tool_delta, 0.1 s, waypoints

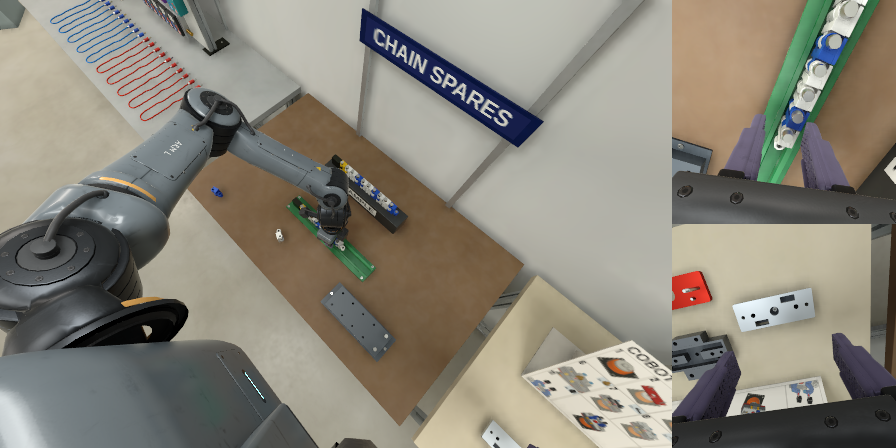R 464 734 -288, 0 100 0, -68 0 73, 94. L -10 844 279, 0 100 0, 56 0 83, 38. Base. Head 47 69. Camera 921, 0 93 36, 100 0 0

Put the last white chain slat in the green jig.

R500500500 L523488500500500461501 B500500499 E499500
